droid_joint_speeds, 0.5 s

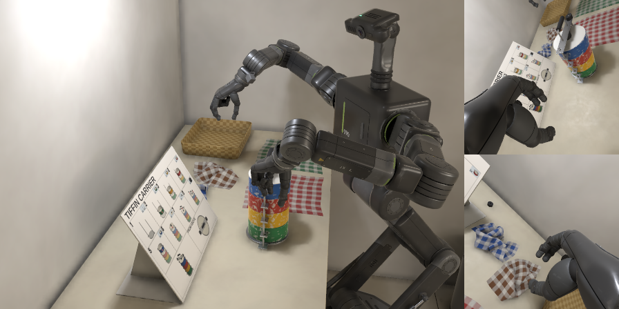R joints 141 78 -122 130 73 -83 69, 395 -345 282, 0 0 -100, 94 -33 0, 40, tips 15 19 125, 24 74 126, 6 74 126, -10 41 66, -22 39 59. L joints 105 59 -85 82 125 -86 -52, 473 291 324, 0 0 -100, -18 98 0, 45, tips 15 -17 124, 24 -76 126, 6 -77 125, -10 -40 66, -22 -39 60. Torso joints 301. Base. Camera 901 1257 954, -28 -85 -44, -95 31 0

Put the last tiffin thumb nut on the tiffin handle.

[-0.18, 0.40, -0.03, -0.41, 0.12, 0.51, -1.21, 0.59, 0.000, 0.000, 0.000, 0.000, 0.000, 0.000, 0.000, 0.000, 0.000, 0.000, 0.000, 0.000, 0.000, 0.000, 0.000, 0.00, 0.00, 0.00, 0.00, 0.00, 0.00, 0.00, 0.53, 0.000, 0.000, 0.000, 0.000, 0.000, 0.000, 0.000, 0.000, 0.000, 0.000, 0.000, 0.000, 0.000, 0.000, 0.000, 0.000, 0.000, 0.000, 0.000]
